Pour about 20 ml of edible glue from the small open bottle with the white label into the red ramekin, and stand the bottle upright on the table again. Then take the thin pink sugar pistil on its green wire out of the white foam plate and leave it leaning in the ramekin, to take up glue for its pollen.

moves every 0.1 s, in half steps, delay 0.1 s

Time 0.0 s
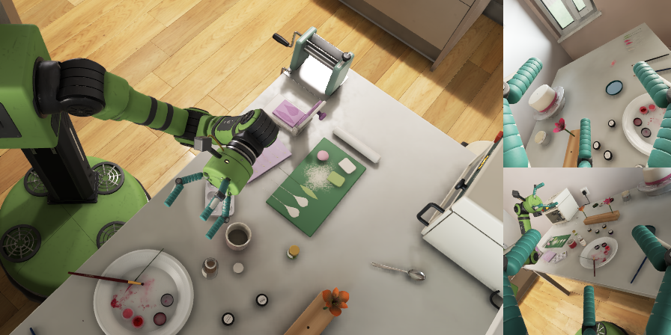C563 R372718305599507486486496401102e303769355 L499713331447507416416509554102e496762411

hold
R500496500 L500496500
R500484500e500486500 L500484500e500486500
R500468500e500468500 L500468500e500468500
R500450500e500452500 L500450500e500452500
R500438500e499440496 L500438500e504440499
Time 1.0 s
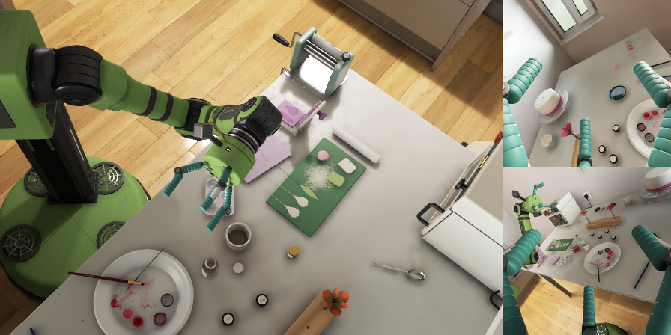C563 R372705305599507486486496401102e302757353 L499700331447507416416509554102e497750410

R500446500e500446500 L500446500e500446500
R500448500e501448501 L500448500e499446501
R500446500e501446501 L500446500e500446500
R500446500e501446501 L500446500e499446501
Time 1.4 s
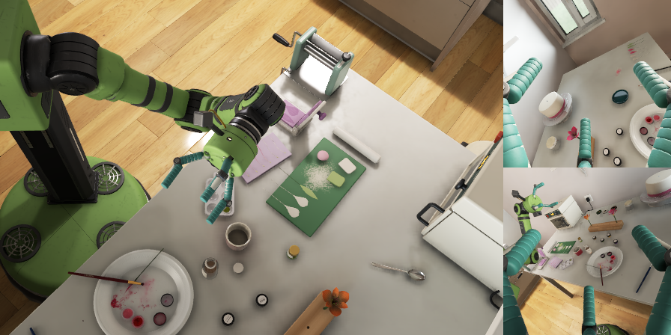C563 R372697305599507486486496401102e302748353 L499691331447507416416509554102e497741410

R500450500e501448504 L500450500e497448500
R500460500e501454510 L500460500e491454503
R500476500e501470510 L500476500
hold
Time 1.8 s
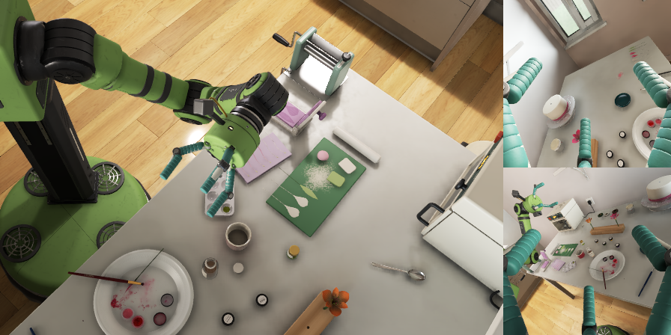C563 R372688305599507486486496401102e302739354 L499683331447507416416509554102e497732410

hold
hold
L500506500501498501500
L501516501506494503500
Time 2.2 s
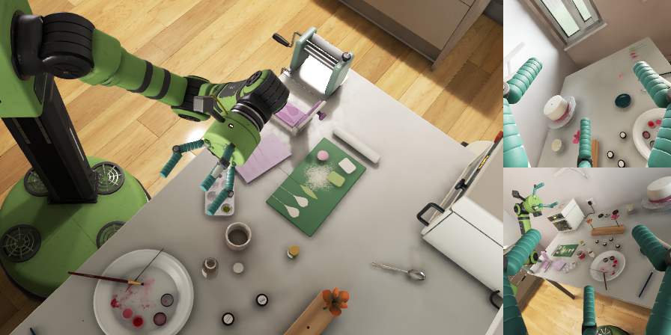C563 R372687305599507486486496401102e303738355 L499682331447507416416509554102e496731411

L503536503510486507500
L504554504514480509493
L506576506520474511500
L507588507524470513500
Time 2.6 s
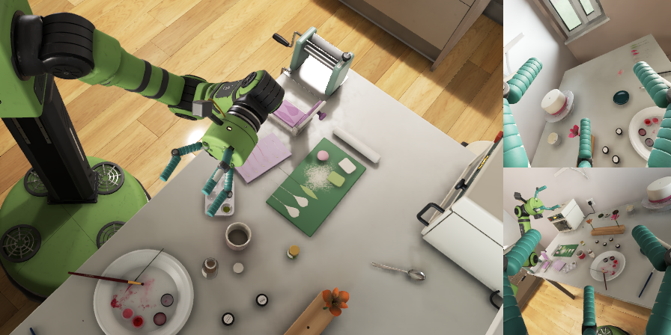C563 R372687305599507486486496401102e303738355 L499686332452509413413504549102e493733413

L507596507527466516500
L508600509528464517496
L508600509528464517500
L508602509528464517500
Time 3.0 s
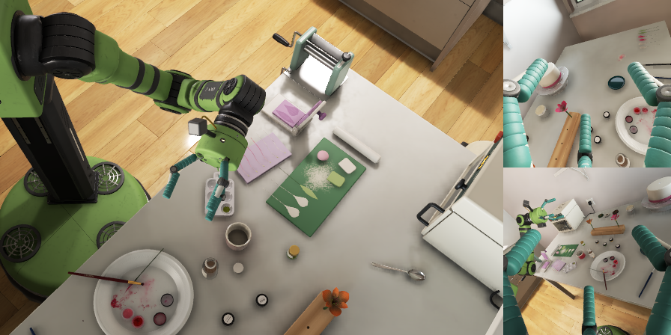C563 R372687305599507486486496401102e303738355 L501701333467519407406491532091e484739421

L507602510527464516500
L507602510527464516495
L507602510527464516500
L507600510527464516500
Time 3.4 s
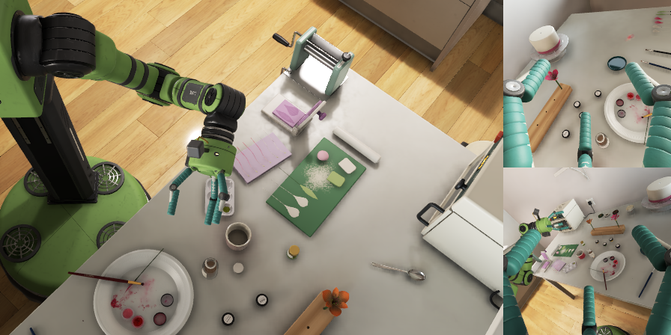C563 R372687305599507486486496401102e303738355 L502718334484531406403479510086e473743428

L507602510528464517500
L507602510530466516495
L507602510530466516500e452516502
L507600510528464514500
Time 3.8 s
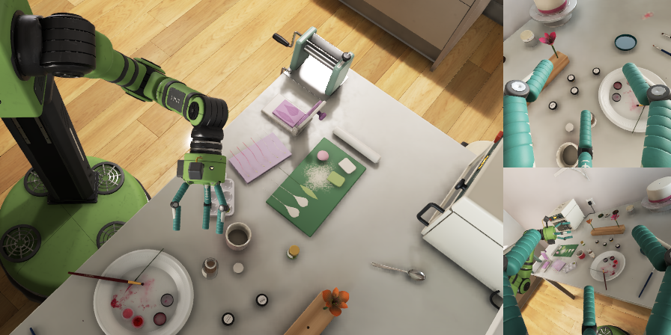C563 R372687305599507486486496401102e303738355 L503735336499544410406470486081e464745432

L506600511527464516500
L506600511527464516493
L506602511528464517500
L506600511528464517500
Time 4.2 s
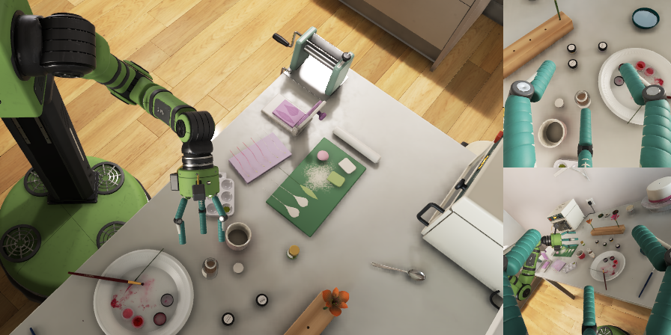C563 R372687305599507486486496401102e303738355 L504751337512558419414466463074e456748431

L506592511525468514500
L504580510521472513500
L503560509517478509500
L503542506513484507500
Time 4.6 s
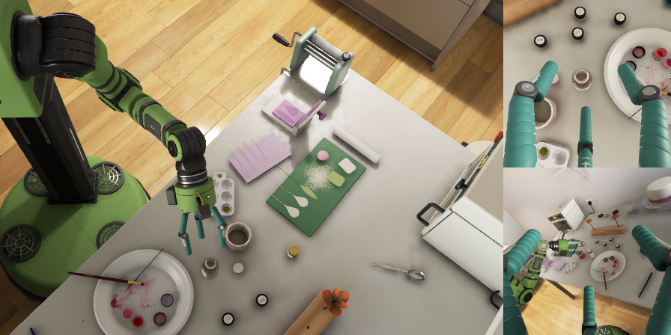C563 R372687305599507486486496401102e303738355 L505767339520570432426465443074e450751428

hold
hold
L500502500
hold
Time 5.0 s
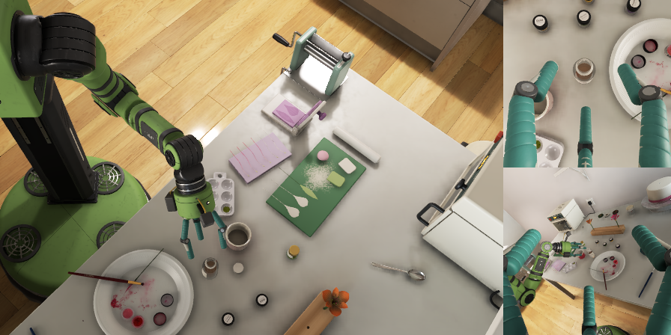C563 R372687305599507486486496401102e303738355 L505772340522574437431466436074e448752425

L500500500
hold
L501506499
L503514497
L506532492500500500492
L509552486
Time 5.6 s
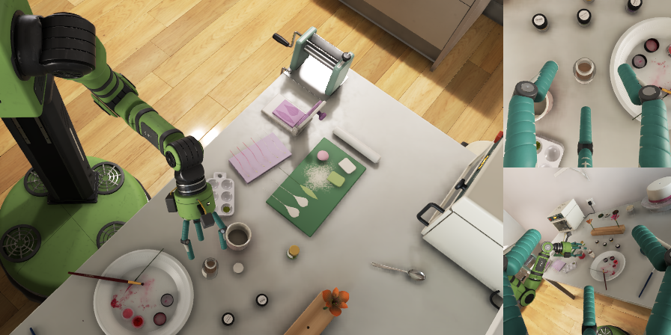C563 R372687305599507486486496401102e303738355 L506774340522574437431466436074e448752425

L510568482500500500489
L511574480
L511566483499500499495
L507554487
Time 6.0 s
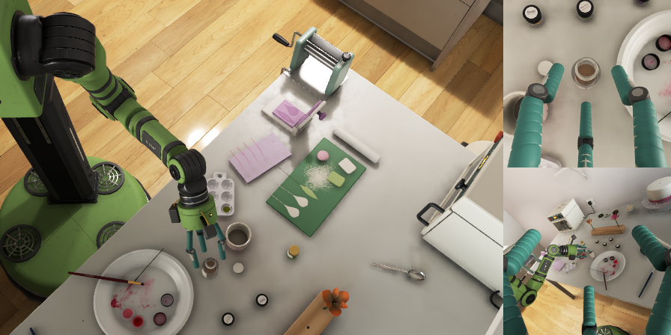C563 R372687305599507486486496401102e303738355 L507784337522574437431466436057e447752423

L506540492
L501526493
L501516496
hold
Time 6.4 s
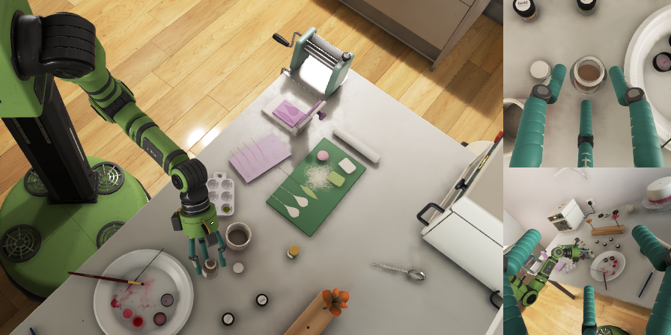C563 R372687305599507486486496401102e303738355 L508791335523574437431466436055e447753422

hold
hold
L500500500500500500485
hold
hold
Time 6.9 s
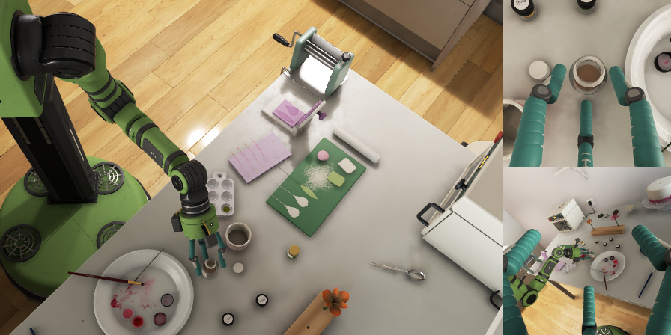C563 R372687305599507486486496401102e303738355 L508791335523574437431466436055e447753422

hold
hold
L500500500500500500495
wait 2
L500496500500498503500
L501492501499496507500
L501484504497490514500
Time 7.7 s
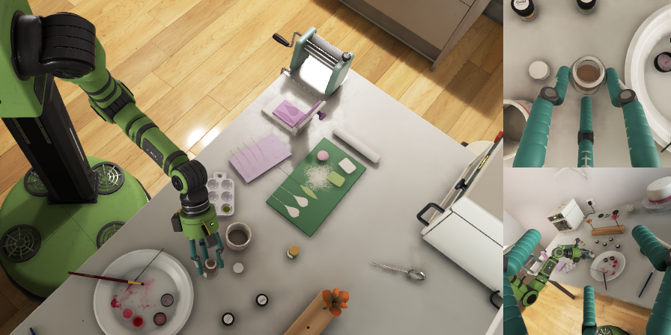C563 R372687305599507486486496401102e303738355 L508791335523574437431466436044e447753422

L503476506496484521500
L504474507494478528500
L504474510493474535500
L504480510493472538500
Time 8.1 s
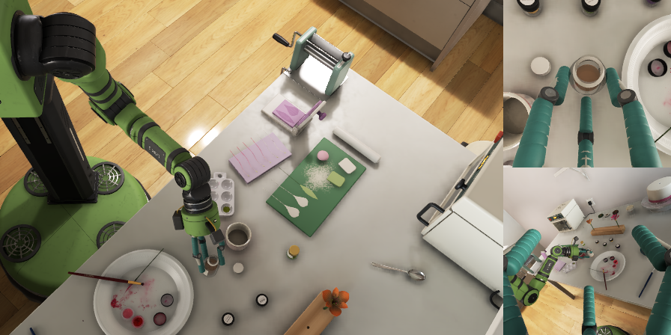C563 R372687305599507486486496401102e303738355 L509788336520575437440458432044e447753420

L506486511493470538500e497506475
L507492513493470538500
L507494513491470540500
L507494516491470540500
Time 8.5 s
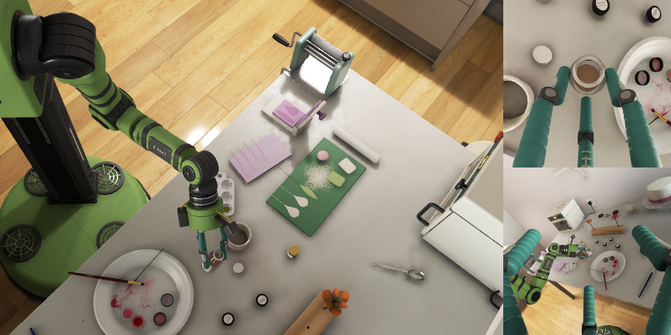C563 R372687305599507486486496401102e303738355 L510785338514576436462445426044e447754417

L507494513490470538500
L508494514491470537500
L507494513491470537500
L507494513493470538500
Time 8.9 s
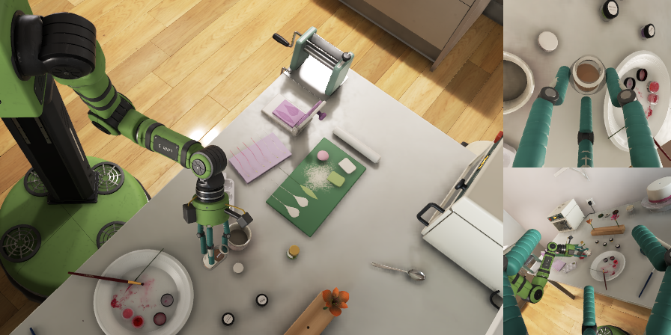C563 R372687305599507486486496401102e303738355 L511785340508575434489435425044e447755414

L507496513493472538500
L507498513491472540500
L507498513491470540500
L507500513491470540500
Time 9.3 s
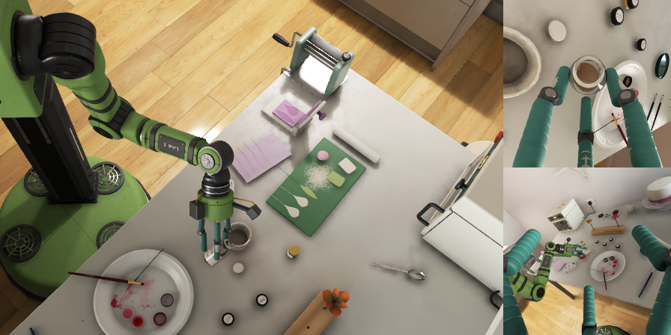C563 R372687305599507486486496401102e303738355 L512784342504573432515432428044e448755411

L506500511493470538500e497504477
L506500511491470537500
L507500513491472537500
L507498510490474538500
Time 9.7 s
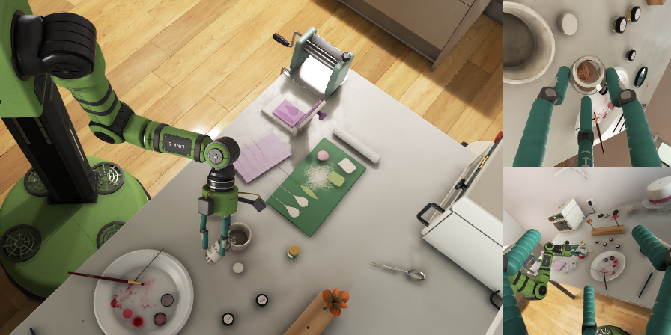C563 R372687305599507486486496401102e303738355 L513784344500570428542435437044e448755408

L507498510487478538500
L504496507486482534500
L503496506484488530500
L501496501486494523500
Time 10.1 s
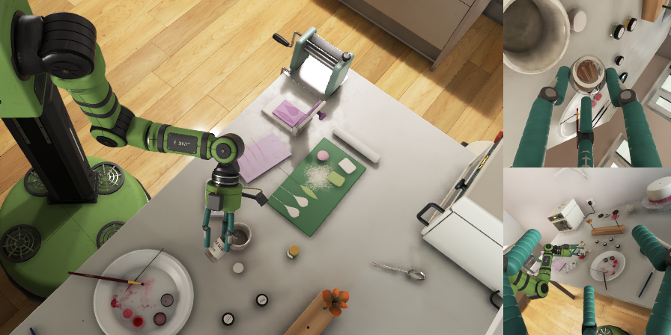C563 R372687305599507486486496401102e303738355 L514784346495564423563442448044e449756406

L501498501490498515500
L500498500494498508500
L500498500497500503500
hold
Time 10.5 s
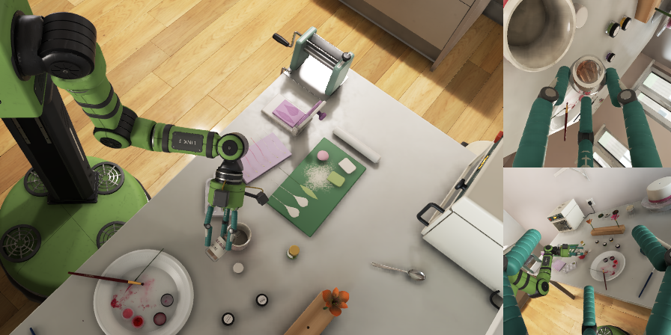C563 R372687305599507486486496401102e303738355 L514783346491558419571446454044e451755405

hold
hold
hold
hold
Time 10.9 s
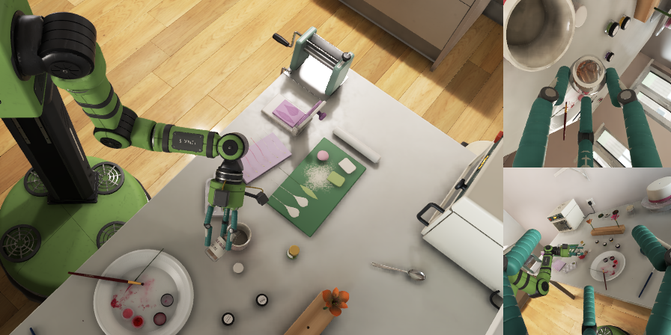C563 R372687305599507486486496401102e303738355 L514783346491558419571446454044e451755405

hold
hold
hold
L501500501496500504500
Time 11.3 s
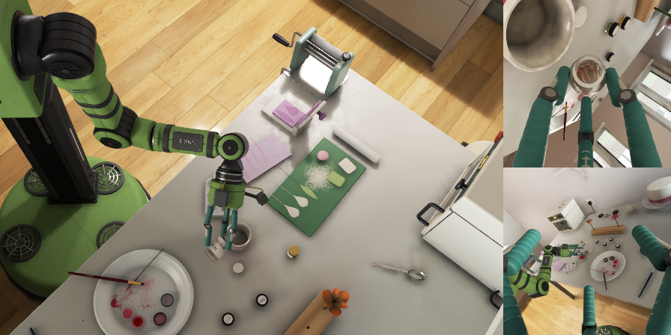C563 R372687305599507486486496401102e303738355 L514783346491558419571446454044e451755405

L501498501493500507500
L501498501487500513500
L503496503484500515500
L503496503484500515500
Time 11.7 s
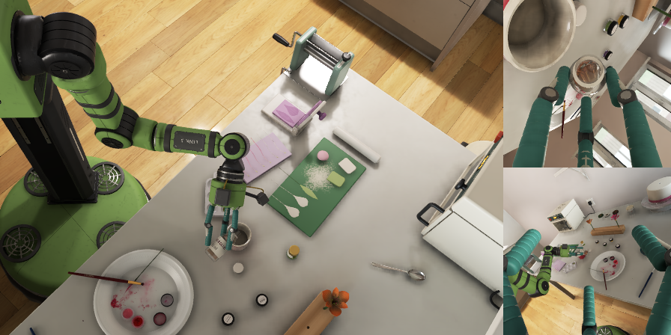C563 R372687305599507486486496401102e303738355 L514783346489555417572447455044e452755405

L501496501486500514500
L501496501490500510500
L501496501493498510500
L501496501494500508500
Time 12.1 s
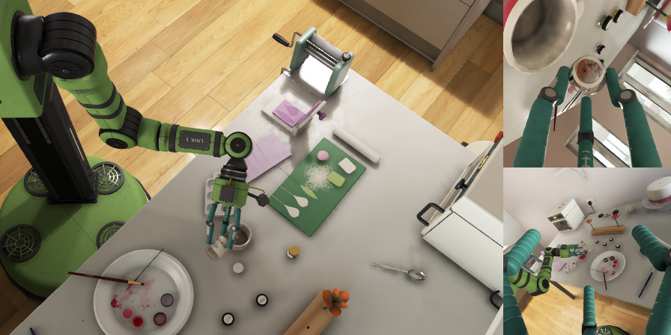C563 R372687305599507486486496401102e303738355 L515782346485547413577450460044e454755405

L499498501494500508500
L499498501493500507500
L500498500491500508500e504498490
L501496501491500508500
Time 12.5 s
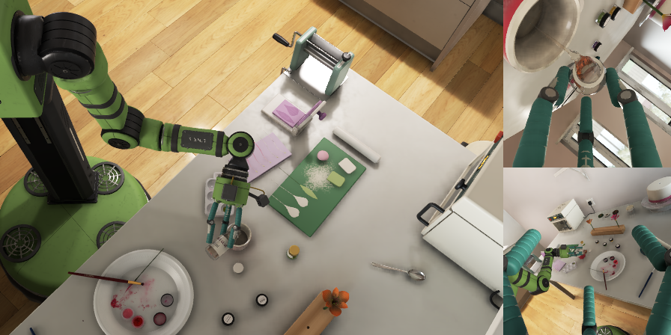C563 R372687305599507486486496401102e303738355 L515782347483543411579452462044e455755405

L501496501493500507500
L501496501494500506500
L500498500496500504500
L500498500496500504500
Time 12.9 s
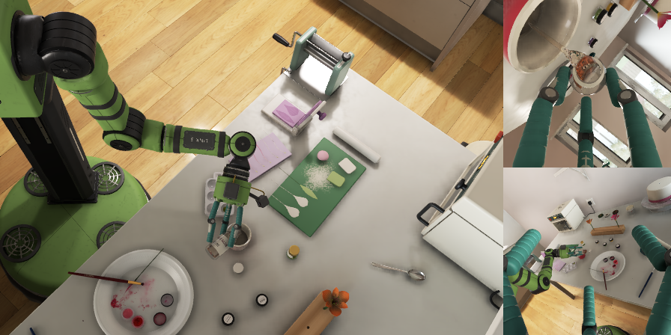C563 R372687305599507486486496401102e303738355 L515781347481538410581454464044e456754404

hold
hold
hold
hold
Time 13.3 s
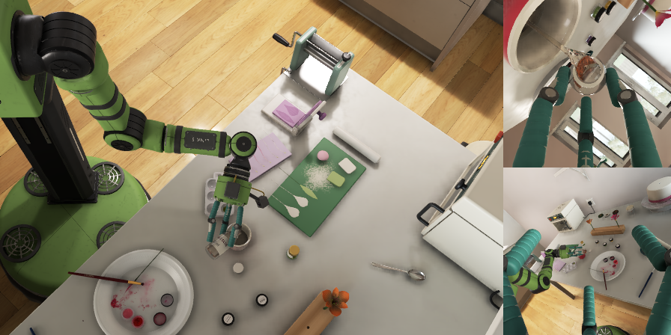C563 R372687305599507486486496401102e303738355 L515781347480536409582455465044e456754403

hold
L501500501499500501500
hold
hold
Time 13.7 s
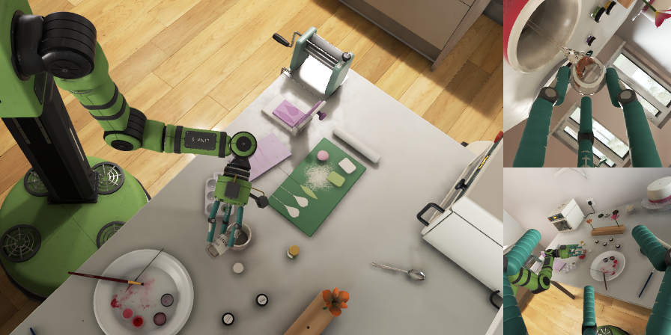C563 R372687305599507486486496401102e303738355 L515781347480536409582455465044e456754403

hold
hold
hold
hold
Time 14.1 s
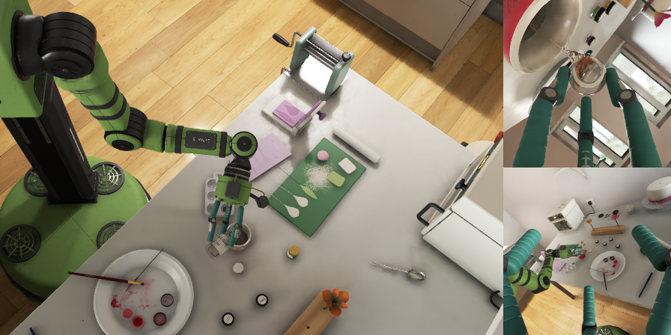C563 R372687305599507486486496401102e303738355 L515781347480535409582455465044e457754403

L500498500499500501500
hold
hold
hold
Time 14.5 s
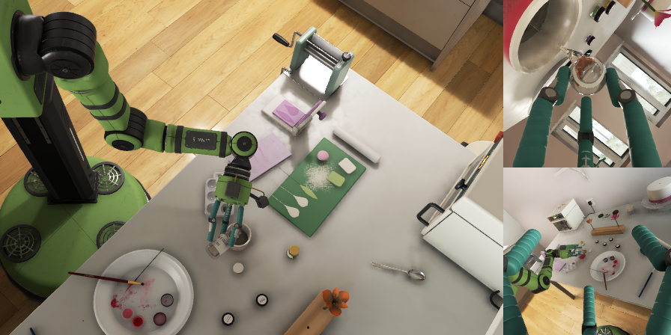C563 R372687305599507486486496401102e303738355 L515781347480535408582455465044e457754403

hold
hold
hold
hold
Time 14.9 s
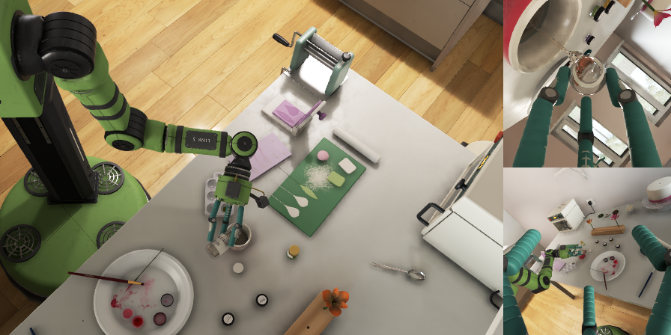C563 R372687305599507486486496401102e303738355 L515781347480535408582455465044e457754403

hold
hold
hold
L500502500503500497500
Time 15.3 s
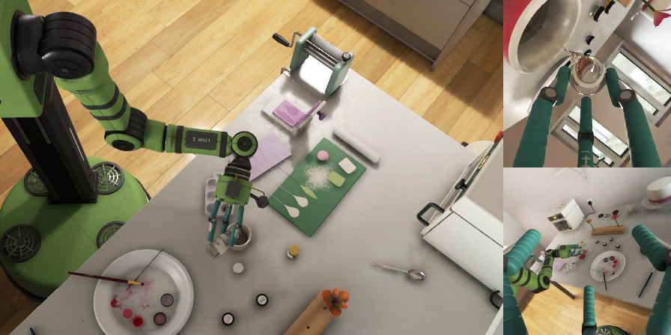C563 R372687305599507486486496401102e303738355 L515781347480535408582455465044e457754403

L499502499506500494500
L499506499513500487500
L497508497519500482500
L497510497524500476500
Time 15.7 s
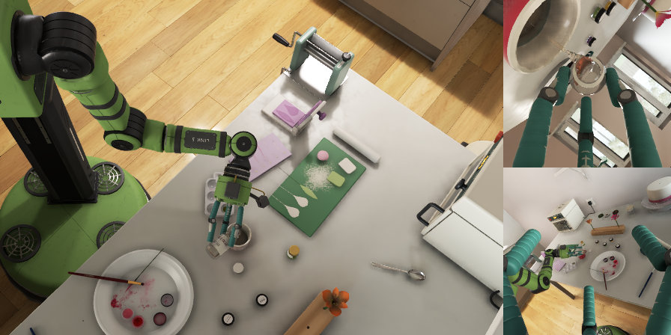C563 R372687305599507486486496401102e303738355 L515781347481538409581454464044e456754404

L497508497527500471500
L497508497527500468500
L497506497529502466500
L497504497526504466500e476504504
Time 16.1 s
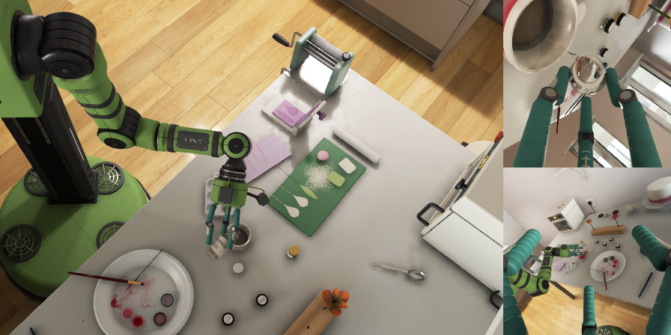C563 R372687305599507486486496401102e303738355 L515783346488553416574448457044e452755405

L496504496523508466500
L497504494516514465500
L494502491513520465500
L493502490509526463500
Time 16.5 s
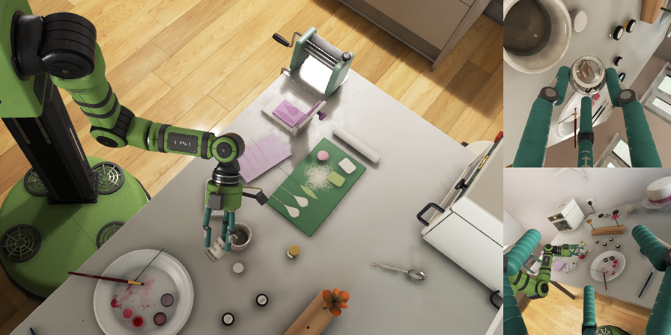C563 R372687305599507486486496401102e303738355 L514784346497565424561441447044e449756406

L493500487509528463500
L492500489509528463500
L494500489507528462500
L494500489507528462500
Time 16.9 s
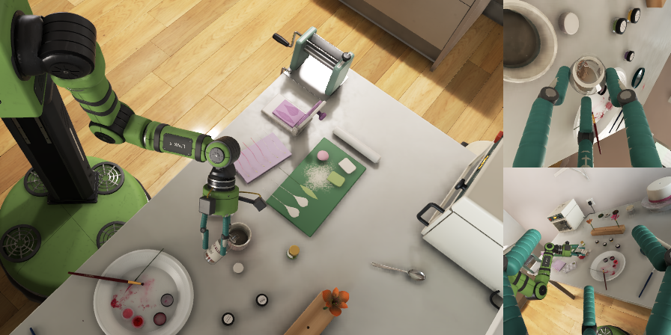C563 R372687305599507486486496401102e303738355 L513784344500570428539434436044e448755409

L494502489507530462500e494498511
L493500487507530462500
L493502487509528463500
L492504486509528463500
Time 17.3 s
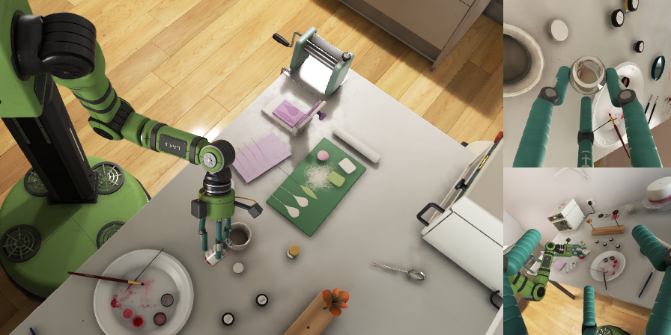C563 R372687305599507486486496401102e303738355 L512784342504573431513431428044e448755411

L493504487510528462500
L493504487509528460500
L493504487507530462500
L492506486507530462500
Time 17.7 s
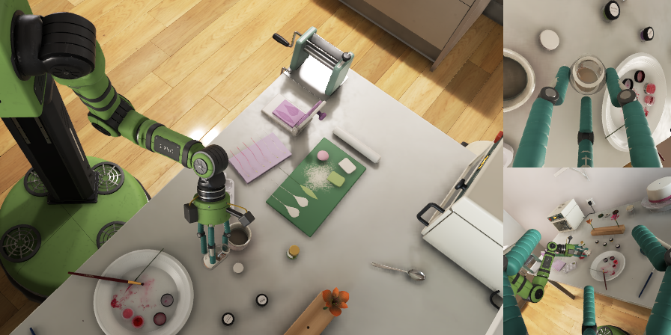C563 R372687305599507486486496401102e303738355 L511785340509575434486436425044e447755414

L492506486507530462500
L493506487507528462500
L493506487507528462500
L493508487509528463500
